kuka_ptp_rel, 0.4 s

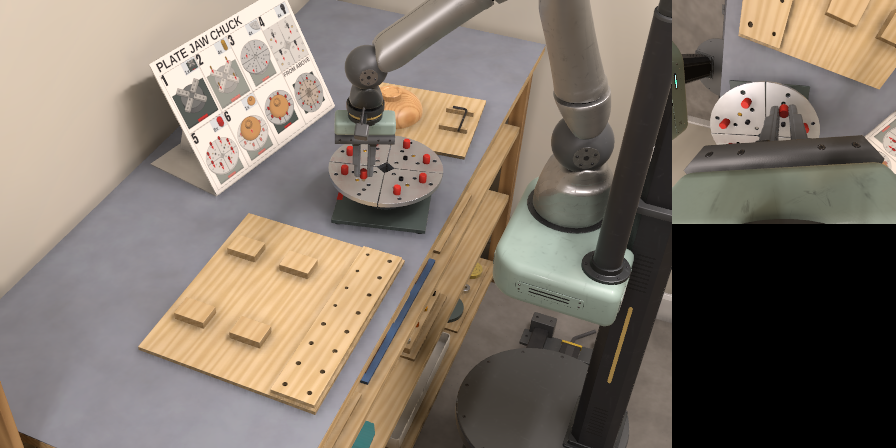R joints -21 11 8 117 -2 52 96, 407 197 141, 0 1 -100, 91 41 0, 13. Torso joints 479. Base. Camera -141 1509 1205, 32 -69 -65, -91 -42 0

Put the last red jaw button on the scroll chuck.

PTP_REL {A1 0.55, A2 0.82, A3 -0.45, A4 1.44, A5 -0.07, A6 -2.29, A7 -0.91}
GRIP(0.5)
